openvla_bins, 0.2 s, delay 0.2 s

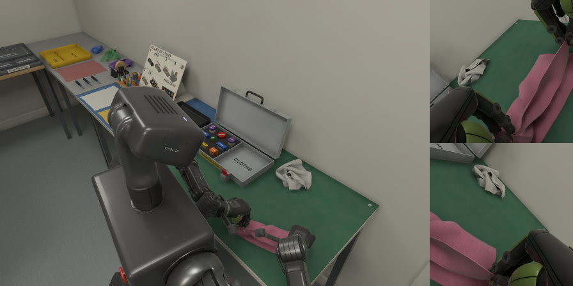R 266 350 960, 11 71 70, 50 -65 57, 0, tips 18 45 124, 27 51 126, 5 38 120, -10 43 56, -22 42 51. L 99 295 1041, 14 72 68, -82 47 -32, 0, tips 17 -42 123, 26 -53 125, 7 -51 124, -10 -43 56, -22 -42 51. Base. Camera 937, -2 -79 -62

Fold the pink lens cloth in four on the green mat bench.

132 114 125 123 126 130 0 128 128 128 128 128 128 128 128 128 128 128 128 128 128 128 132 115 126 124 124 130 0 128 128 128 128 128 128 128 128 128 128 128 128 128 128 128 128 128 128
